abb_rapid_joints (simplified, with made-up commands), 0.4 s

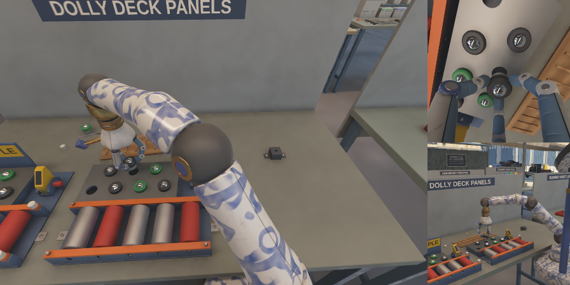R joints -40 38 11 59 -7 84 53, 452 397 941, 0 0 -100, 100 -7 0, 33, tips 0 -24 146, 22 13 146, -21 13 146. Torso joints 388. Base. Camera 23 148 1418, 73 -3 -69, -5 -100 0
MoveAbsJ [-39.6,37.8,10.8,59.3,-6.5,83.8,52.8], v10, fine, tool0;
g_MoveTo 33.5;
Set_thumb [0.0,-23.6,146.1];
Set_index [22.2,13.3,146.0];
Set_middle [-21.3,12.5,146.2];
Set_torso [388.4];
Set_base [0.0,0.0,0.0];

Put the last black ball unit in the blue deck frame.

MoveAbsJ [-39.4,37.7,11.0,59.9,-6.4,82.9,52.4], v10, fine, tool0;
g_MoveTo 18.7;
Set_thumb [0.0,-7.6,138.9];
Set_index [1.5,1.2,135.2];
Set_middle [0.6,-0.4,134.3];
Set_base [0.0,0.1,0.0];
